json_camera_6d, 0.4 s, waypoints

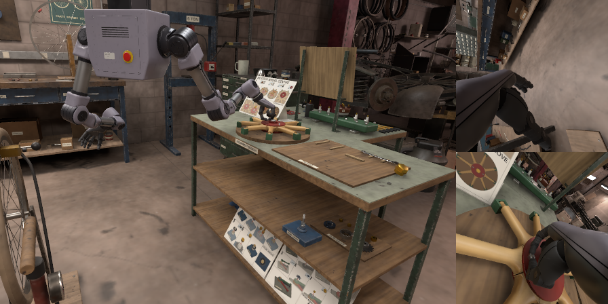R 229 -177 1652, 4 97 23, 99 -7 15, 0, tips 14 36 107, 22 57 109, 5 43 66, -11 40 58, -27 38 54. L -792 -29 1680, -22 96 -18, 85 9 -52, 96, tips 15 12 123, 26 -105 124, 5 -106 125, -16 -106 122, -40 -102 103. Base. Camera 1232, 4 -94 -33
{"right": {"position": [0.229, -0.177, 1.652], "rotation": [-0.165, -0.218, 0.962, 0.986, -0.073, 0.152], "gripper": 0.000, "thumb": [0.014, 0.036, 0.107], "index": [0.022, 0.057, 0.109], "middle": [0.005, 0.043, 0.066], "ring": [-0.011, 0.040, 0.058], "little": [-0.027, 0.038, 0.054]}, "left": {"position": [-0.792, -0.029, 1.680], "rotation": [0.481, 0.269, 0.835, 0.850, 0.092, -0.519], "gripper": 0.096, "thumb": [0.015, 0.012, 0.123], "index": [0.026, -0.105, 0.124], "middle": [0.005, -0.106, 0.125], "ring": [-0.016, -0.106, 0.122], "little": [-0.040, -0.102, 0.103]}, "base": [0.000, 0.000, 0.000]}

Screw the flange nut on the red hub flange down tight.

{"right": {"position": [0.227, -0.179, 1.651], "rotation": [0.566, -0.200, 0.800, 0.823, 0.084, -0.561], "gripper": 0.000, "thumb": [0.015, 0.038, 0.107], "index": [0.022, 0.055, 0.109], "middle": [0.005, 0.043, 0.066], "ring": [-0.012, 0.040, 0.057], "little": [-0.027, 0.038, 0.054]}, "left": {"position": [-0.791, -0.028, 1.680], "rotation": [0.481, 0.268, 0.835, 0.850, 0.090, -0.519], "gripper": 0.096, "thumb": [0.015, 0.012, 0.123], "index": [0.026, -0.105, 0.124], "middle": [0.005, -0.106, 0.125], "ring": [-0.016, -0.106, 0.122], "little": [-0.040, -0.102, 0.103]}, "base": [0.000, 0.000, 0.000]}
